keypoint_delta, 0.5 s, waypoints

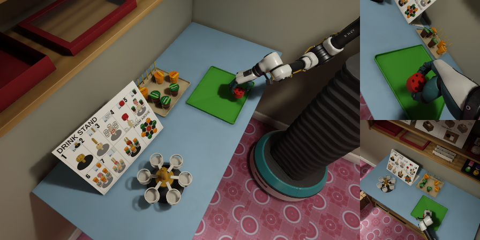R 321 858 730, 0 100 1, -100 0 5, 50, tips 15 14 124, 24 79 125, 7 79 125, -10 42 56, -22 42 51. Base. Camera 1745, 0 84 54, 100 0 0

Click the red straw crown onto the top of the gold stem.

R493496492486500499515500501t502529493i498484497m499485496r500500500l500500500 B502500501
